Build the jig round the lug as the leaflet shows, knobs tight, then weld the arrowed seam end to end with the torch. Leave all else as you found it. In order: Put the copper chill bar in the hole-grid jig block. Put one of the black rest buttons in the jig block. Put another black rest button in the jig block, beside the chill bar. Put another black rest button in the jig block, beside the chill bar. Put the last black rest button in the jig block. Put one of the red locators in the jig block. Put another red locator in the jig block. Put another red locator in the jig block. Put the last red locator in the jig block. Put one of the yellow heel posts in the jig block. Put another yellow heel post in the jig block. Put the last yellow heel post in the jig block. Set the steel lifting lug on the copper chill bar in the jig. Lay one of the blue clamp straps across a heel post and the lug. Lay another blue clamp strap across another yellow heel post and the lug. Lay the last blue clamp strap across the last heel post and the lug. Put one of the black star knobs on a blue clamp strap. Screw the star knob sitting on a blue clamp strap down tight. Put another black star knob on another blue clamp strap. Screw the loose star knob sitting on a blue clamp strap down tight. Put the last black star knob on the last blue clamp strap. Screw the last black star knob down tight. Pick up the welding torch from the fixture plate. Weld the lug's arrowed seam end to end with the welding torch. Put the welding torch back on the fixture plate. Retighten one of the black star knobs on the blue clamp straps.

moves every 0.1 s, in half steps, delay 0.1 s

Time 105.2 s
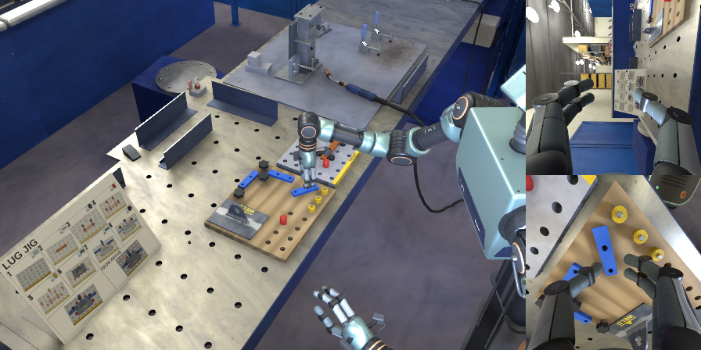C542 R524801569500600499524499403030t500476645i512523646m488523646e601763563 L526757420436498577495600498055t500537645i512465646m488465646e640759354

R443498397502500498500
R445500399
R446502402
R454508415
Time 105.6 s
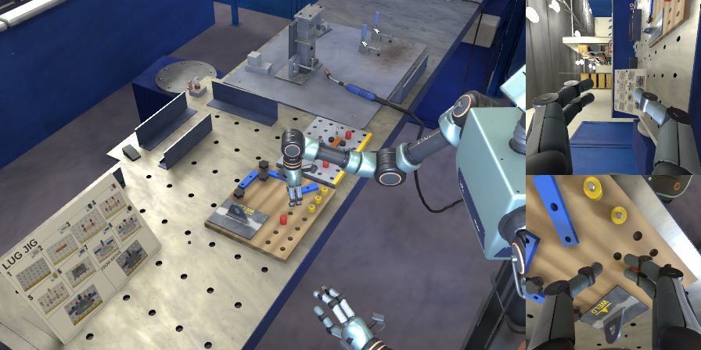C542 R511802548501600500524500403030t500476645i512523646m488523646e587763542 L526757420436498577495600498055t500537645i512465646m488465646e640759354

R470518445
R487522471
R498512491
R502502500
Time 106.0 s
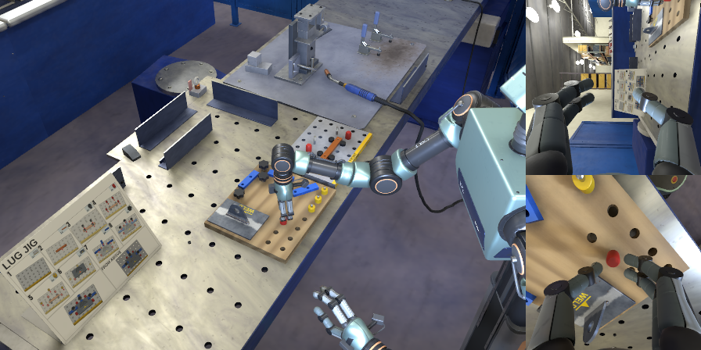C542 R506805540501600500524500403030t500476645i512523646m488523646e584761535 L525757420436498577495600498055t500537645i512465646m488465646e640759354

hold
hold
hold
hold
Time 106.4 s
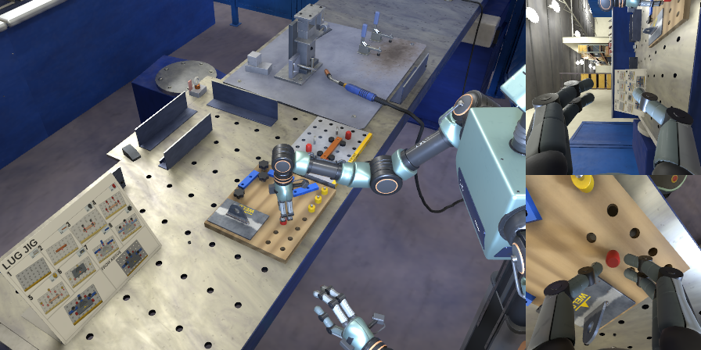C542 R506805540500600500524500403030t500476645i512523646m488523646e584761535 L526757420436498577495600498055t500537645i512465646m488465646e640759354

R501500504
hold
hold
R504498501
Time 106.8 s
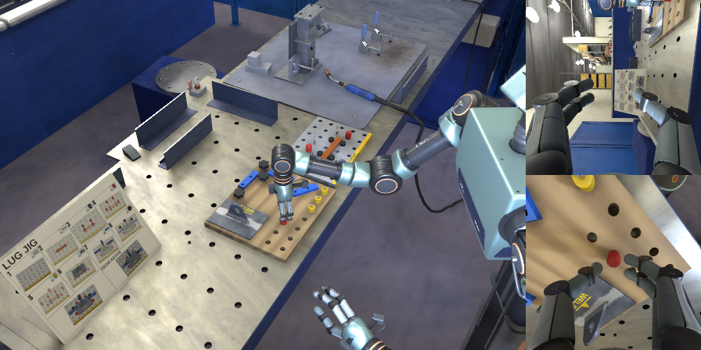C542 R506806540500600500524500403030t500476645i512523646m488523646e584761536 L526757420436498577495600498055t500537645i512465646m488465646e640759354

hold
hold
R502504500
R504512503
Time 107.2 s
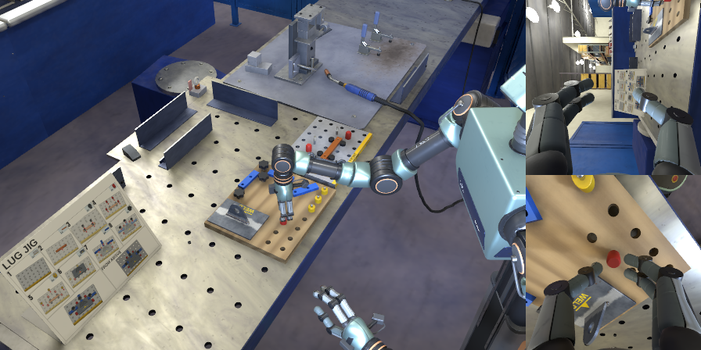C542 R506806540500600500524500403030t500476645i512523646m488523646e584761536 L526757420436498577495600498055t500537645i512465646m488465646e640759354

R504518503
R504520503
R502518500
R502516500
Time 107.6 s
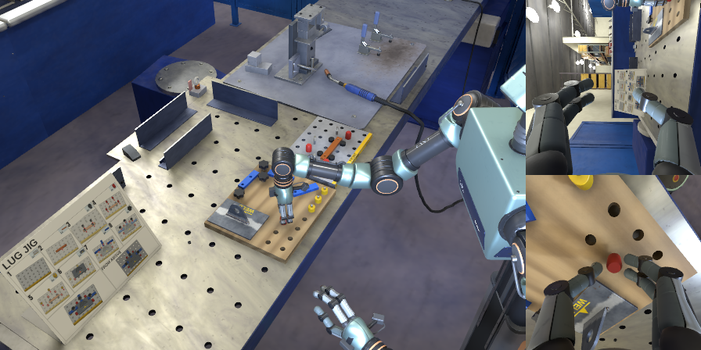C542 R506810540501600500524500403030t500476645i512523646m488523646e585762536 L526757420436498577495600498055t500537645i512465646m488465646e640759354

R502510500
hold
hold
hold
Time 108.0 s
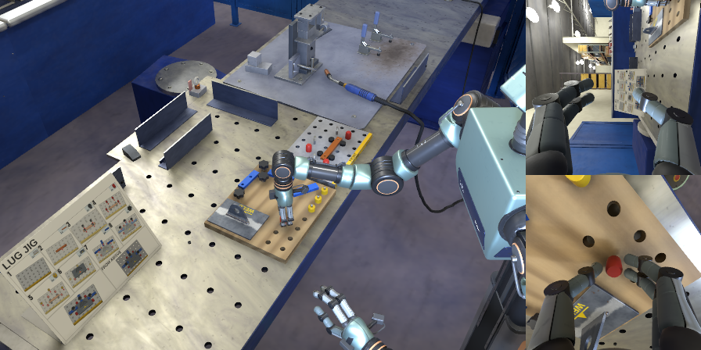C542 R506812540500600500524500403030t500476645i512523646m488523646e585762536 L526757420436498577495600498055t500537645i512465646m488465646e640759354

Rt500505500i500496500m500496500
hold
Rt500505500
Rt500505500i500496500m500496500
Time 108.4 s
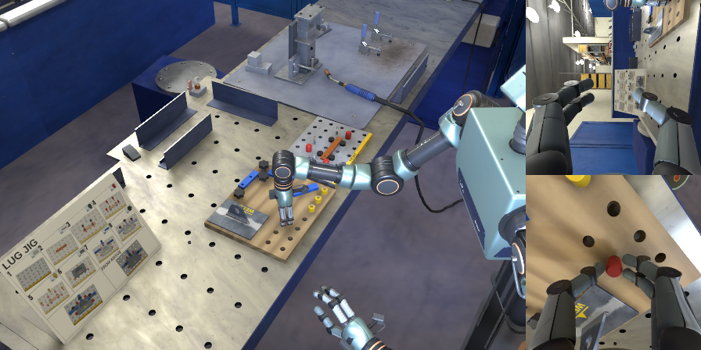C542 R506812540500600500524500403022t500480646i512519646m488519646e585762536 L526757420436498577495600498055t500537645i512465646m488465646e640759354

Rt500502500i500496500m500496500
Rt500499500i500496500m500496500
Rt500504499i500499500m500498500
Rt500514494i500492497m500492497
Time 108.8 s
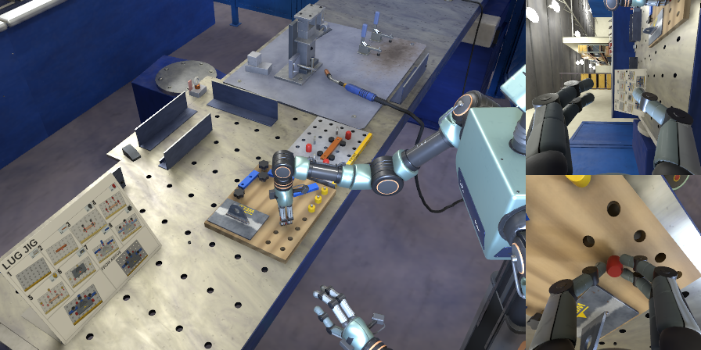C542 R506812540500600500524500403018t500481646i512516646m488517647e585762536 L526757420436498577495600498055t500537645i512465646m488465646e640759354

Rt500523489i500486494m500486494
Rt500523489i500484493m500484493
R502488500t500520491
R502470500
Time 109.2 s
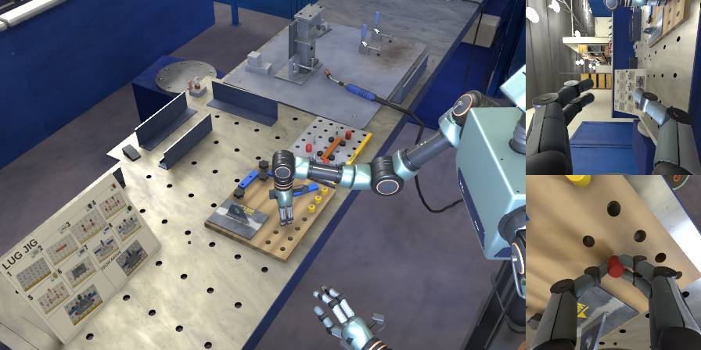C542 R506811540501600500524500403014t500485644i512515646m488517646e585762536 L525757420436498577495600498055t500537645i512465646m488465646e640759354

R502448500i500485494m500483493
R502430500500500502500
R504424501502500502500t500514494i500489496m500487495
R504432501502500502500
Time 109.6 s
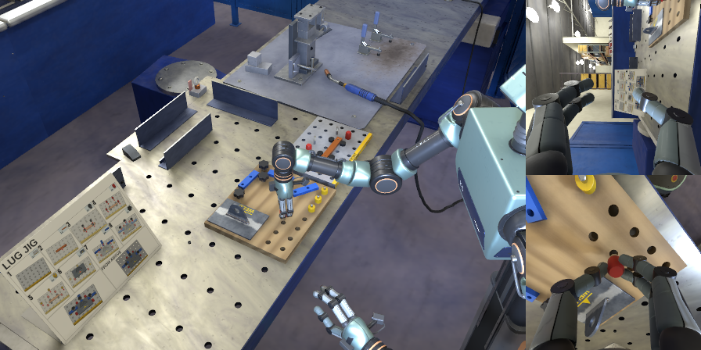C542 R506799540499600501524501403014t500485644i512515646m488517646e584761536 L526757420436498577495600498055t500537645i512465646m488465646e640759354

R502454500t500516493i500487495m500486494
R502474502t500518492i500486495m500484494
hold
hold
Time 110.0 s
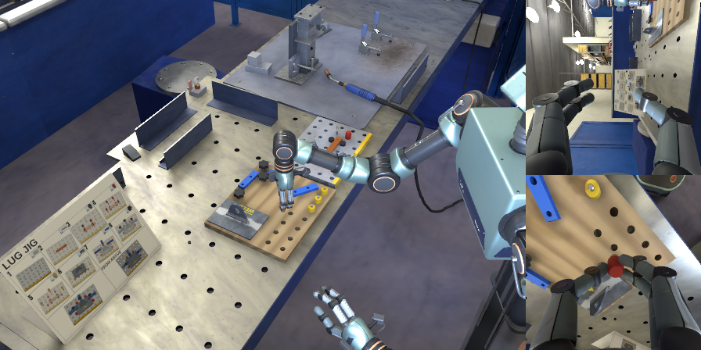C542 R506793540499600501524501403014t500485644i512515646m488517646e582760536 L526757420436498577495600498055t500537645i512465646m488465646e640759354

Rm500485494
B503500499
B512501496
Rt500517493i500487495 B526501492
